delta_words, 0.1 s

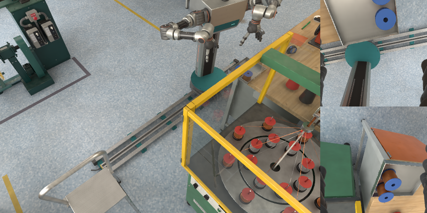R 328 1197 1433, 23 97 11, 49 -21 84, 126, tips 0 -75 145, 23 74 147, 0 74 147, -23 74 147. L 598 1096 1430, 0 100 0, -92 0 -38, 126, tips 0 76 145, 23 -74 147, 0 -74 147, -23 -74 147. Base. Camera 2277, -4 79 61, 100 5 0

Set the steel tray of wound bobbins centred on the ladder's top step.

R right 8 up 7 away 5 tipnear 1 ccw 4 tipleft 5 L right 0 B500500500
